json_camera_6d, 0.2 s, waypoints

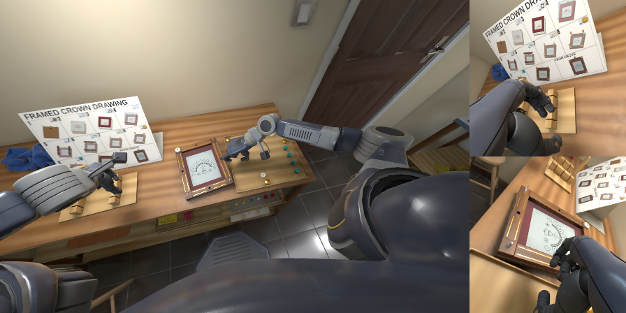R 6 20 694, 0 53 84, -100 6 -4, 23, tips 16 20 106, 17 73 108, 6 43 74, -9 40 66, -21 39 60. L -378 90 496, 0 54 84, 68 62 -39, 35, tips 15 -22 124, 24 -71 125, 7 -72 125, -10 -40 66, -21 -39 60. Base. Head -13 57. Camera 1467, 0 -54 -84
{"right": {"position": [0.006, 0.020, 0.694], "rotation": [0.075, 0.843, -0.533, -0.997, 0.062, -0.043], "gripper": 0.023, "thumb": [0.016, 0.020, 0.106], "index": [0.017, 0.073, 0.108], "middle": [0.006, 0.043, 0.074], "ring": [-0.009, 0.040, 0.066], "little": [-0.021, 0.039, 0.060]}, "left": {"position": [-0.378, 0.090, 0.496], "rotation": [0.731, -0.574, 0.368, 0.682, 0.615, -0.395], "gripper": 0.035, "thumb": [0.015, -0.022, 0.124], "index": [0.024, -0.071, 0.125], "middle": [0.007, -0.072, 0.125], "ring": [-0.010, -0.040, 0.066], "little": [-0.021, -0.039, 0.060]}, "base": [0.000, 0.000, 0.000], "head": [-0.227, 1.000]}

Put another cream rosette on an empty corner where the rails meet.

{"right": {"position": [0.056, 0.034, 0.690], "rotation": [0.179, 0.830, -0.528, -0.984, 0.154, -0.092], "gripper": 0.022, "thumb": [0.016, 0.020, 0.106], "index": [0.017, 0.073, 0.108], "middle": [0.006, 0.043, 0.073], "ring": [-0.010, 0.039, 0.065], "little": [-0.021, 0.039, 0.060]}, "left": {"position": [-0.378, 0.090, 0.496], "rotation": [0.731, -0.574, 0.369, 0.682, 0.616, -0.394], "gripper": 0.035, "thumb": [0.015, -0.022, 0.124], "index": [0.024, -0.071, 0.125], "middle": [0.007, -0.072, 0.125], "ring": [-0.010, -0.040, 0.066], "little": [-0.021, -0.040, 0.059]}, "base": [0.000, 0.000, 0.000], "head": [-0.225, 0.999]}
